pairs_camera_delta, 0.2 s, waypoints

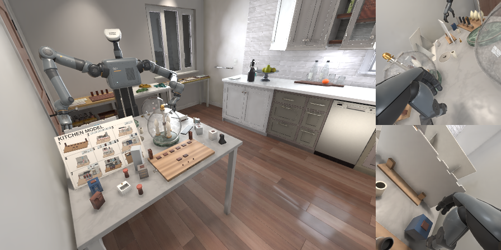R -880 58 1164, -11 94 32, 64 32 -70, 66, tips 17 6 123, 27 88 125, 6 88 124, -13 40 67. L -137 -121 1399, 5 90 44, 60 -38 70, 30, tips 16 -23 124, 26 -70 125, 6 -70 125, -13 -40 67. Base. Camera 1524, -5 -89 -45

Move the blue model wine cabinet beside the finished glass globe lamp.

R: position x=+5 y=+26 z=+14 rotation rx=-0.3 ry=+0.3 rz=+0.3 grip=+1 thumb thumb_x=+0 thumb_y=+0 thumb_z=+0 index index_x=+0 index_y=+1 index_z=+0 middle middle_x=+0 middle_y=+1 middle_z=+0 ring ring_x=+0 ring_y=+0 ring_z=-1 | L: position x=+0 y=+0 z=+0 grip=+1 thumb thumb_x=+0 thumb_y=+0 thumb_z=+0 index index_x=+0 index_y=+0 index_z=+0 middle middle_x=+0 middle_y=+0 middle_z=+0 ring ring_x=+0 ring_y=+0 ring_z=-1 | base forward=+0 left=+0 turn_left=+0.0
